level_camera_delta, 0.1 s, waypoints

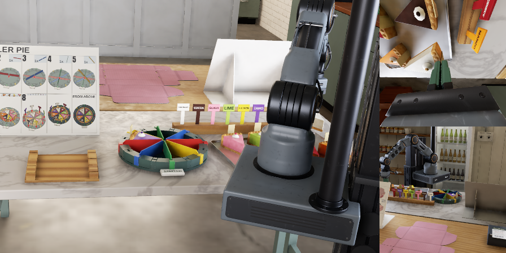R 458 590 1838, 0 100 0, -40 0 92, 1. Base. Camera 721, 3 36 93, 100 -8 0

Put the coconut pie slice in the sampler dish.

R465475492500500500499 B500500500
